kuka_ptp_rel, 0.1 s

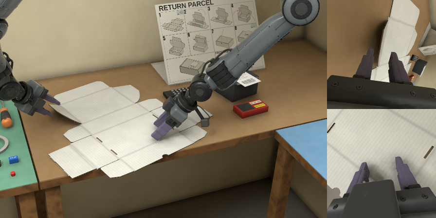R joints -35 18 -37 86 5 -10 -8, 138 -64 21, 46 42 -78, 67 -74 0, 57. L joints 33 35 -82 58 -27 23 -79, 415 153 61, 10 -72 -68, -3 -69 72, 33. Torso joints 687. Base. Camera -847 821 917, 63 -58 -53, -67 -74 2

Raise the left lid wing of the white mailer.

R: PTP_REL {A1 0.17, A2 -0.12, A3 -0.01, A4 -0.38, A5 -0.03, A6 0.19, A7 0.01}
L: PTP_REL {A1 -0.23, A2 -0.24, A3 0.08, A4 -0.76, A5 0.41, A6 0.98, A7 -0.17}
L: GRIP(32.6)
